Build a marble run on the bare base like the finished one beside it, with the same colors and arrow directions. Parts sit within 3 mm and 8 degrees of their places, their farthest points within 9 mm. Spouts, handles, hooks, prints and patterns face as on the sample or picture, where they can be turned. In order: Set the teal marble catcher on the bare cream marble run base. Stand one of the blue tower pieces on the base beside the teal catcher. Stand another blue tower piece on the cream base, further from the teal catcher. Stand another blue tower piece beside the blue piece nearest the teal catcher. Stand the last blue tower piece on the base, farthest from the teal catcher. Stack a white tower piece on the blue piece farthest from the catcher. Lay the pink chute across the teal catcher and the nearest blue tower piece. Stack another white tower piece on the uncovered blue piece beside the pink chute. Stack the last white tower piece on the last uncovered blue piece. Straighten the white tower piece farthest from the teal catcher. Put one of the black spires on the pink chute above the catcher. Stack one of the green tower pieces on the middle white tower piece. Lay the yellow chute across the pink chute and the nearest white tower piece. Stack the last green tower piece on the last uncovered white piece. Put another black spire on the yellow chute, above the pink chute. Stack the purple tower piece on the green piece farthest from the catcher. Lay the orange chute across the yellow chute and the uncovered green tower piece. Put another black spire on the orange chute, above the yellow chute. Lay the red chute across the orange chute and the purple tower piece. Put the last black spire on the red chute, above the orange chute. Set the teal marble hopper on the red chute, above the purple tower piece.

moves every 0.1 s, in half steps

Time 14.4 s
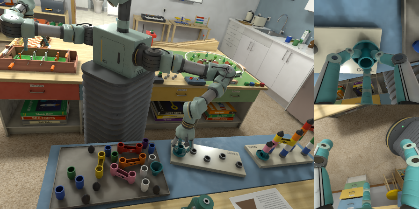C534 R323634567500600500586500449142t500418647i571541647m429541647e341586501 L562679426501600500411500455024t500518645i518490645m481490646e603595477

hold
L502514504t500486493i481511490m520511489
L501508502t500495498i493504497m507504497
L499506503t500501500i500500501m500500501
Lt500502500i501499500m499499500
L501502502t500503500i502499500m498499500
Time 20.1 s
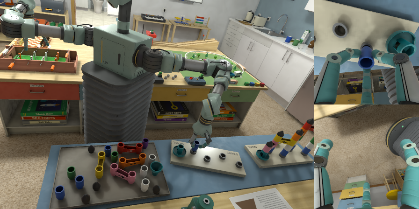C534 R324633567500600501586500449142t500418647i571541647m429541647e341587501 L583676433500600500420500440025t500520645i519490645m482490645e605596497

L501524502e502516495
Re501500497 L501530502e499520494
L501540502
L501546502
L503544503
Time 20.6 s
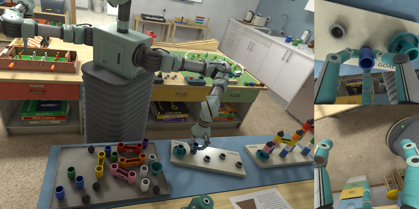C534 R323634568500600500586500449142t500418647i571541647m429541647e341586501 L583680433500600499420500440025t500520645i519490644m483491644e605598496

hold
hold
hold
L503514501t500486494i481511491m518509491
L501508502t500495498i493504498m506503498
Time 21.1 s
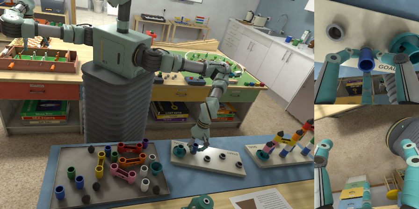C534 R323634567500600500586500449142t500418647i571541647m429541647e341586501 L583681434500600499420500440025t500520645i519489645m483491644e605599496

L501506502t500501500i500500501m499500500
L501506502t500502500i501499500m499499500
L501502502t500503500i502499499m498499500
L501494502t500503500i503499499m498498500
L499480503t500503500m498499500
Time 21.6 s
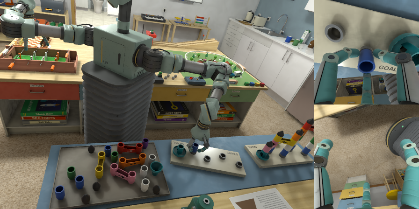C534 R324633567500600501586500449142t500418647i571541647m429541647e341586501 L583682433500600500420500440031t500524645i522487645m480490644e605599496

L499466503i501500500
L499448503t500503501i501499501m497498501e498482510
Re500502500 L498434501t500503501i502499502m496497502e500478509
L483420497500496500500t500503501i502498501m496497502e500476504
L463414490500492500500t500503501i502499501e499472483
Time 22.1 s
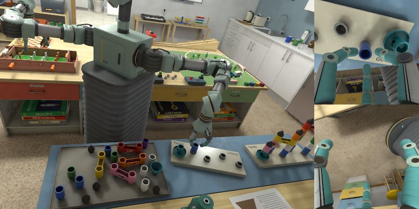C534 R324633567500600501586500449142t500418647i571541647m429541647e341586501 L581670433500600500421500439041t500529646i525486646m475487646e605595497

L422434478500484500500m498498501e500494452
L384462466500474500500
L360488459500462500500
L351496459500454500500
L350500462501448502500
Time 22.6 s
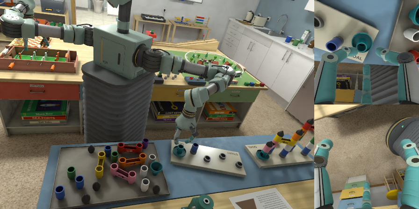C534 R324633567500600501586500449142t500418647i571541647m429541647e341587501 L556663425501600500437500423043t500530647i526485647m474485647e604596480

L348502467501444502500
L347506471501442502500
L348510473500440500500
L349514475500438500500
L347516476499438503500
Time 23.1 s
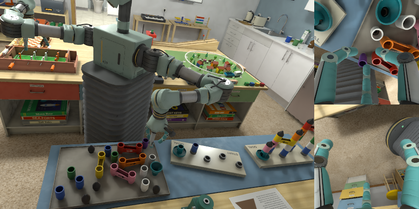C534 R324633567500600501586500449142t500418647i571541647m429541647e341586501 L523666419501600501474501403043t500530647i526485647m474485647e591598445

L346516478499438503500e379498350
L345516481499442503500e368500364
L349514484501446502500e356504378
L355514488501454502500e356512397
L369514490499462503500e370514420
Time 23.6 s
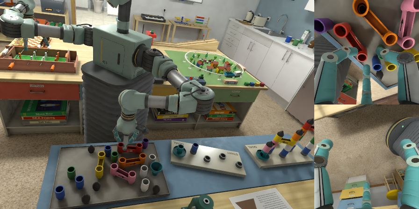C534 R324633567500600501586500449142t500418647i571541647m429541647e341586501 L491670414500600501513501401044t500530647i526485647m474485647e563599416

L388512495498472501500e386518439
L415508496498480501500e412514458
L438504499500488500500
L467502499
L485500500501498502500
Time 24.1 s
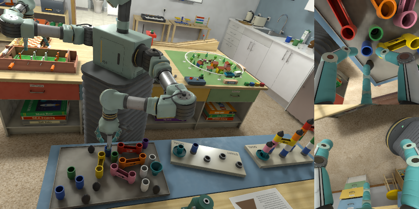C534 R324633567500600501586500449142t500418647i571541647m429541647e341586501 L475672413500600500525500403044t500530647i526485647m474485647e545601407

hold
hold
hold
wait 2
L504498500
hold
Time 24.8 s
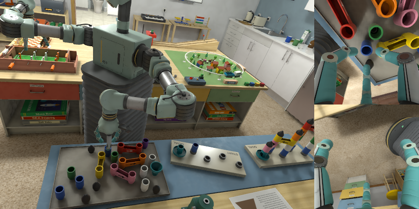C534 R324633567500600501586500449142t500418647i571541647m429541647e341586501 L475672413499600501525501403044t500530647i526485647m474485647e545602407

hold
hold
hold
L502512499497500499500
L502528499
L503542501
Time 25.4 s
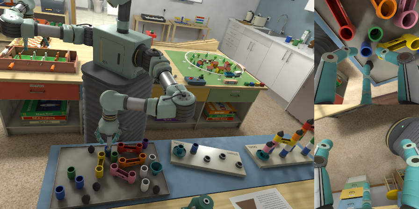C534 R324633567500600501586500449142t500418647i571541647m429541647e341586501 L476673413500600500525500403044t500530647i526485647m474485647e545602407

L503542501t500495500i496502500m504502500
L503534501t500488500i490506500m510506500
L503522501t500494498i493504498m507504498
Lt500498500i498501500m502501500
Lt500496499i496502499m504502499
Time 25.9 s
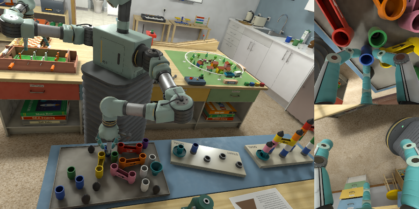C534 R324633567500600501586500449142t500418647i571541647m429541647e341586501 L476680413500600500525500403029t500523646i520489646m480489646e544606407

L501500502t500487496i486508494m514508494
L501496502t500480491i476514486m524514486
L501478502t500479489i474515483m526515483
L505450502i475515484
L518416501
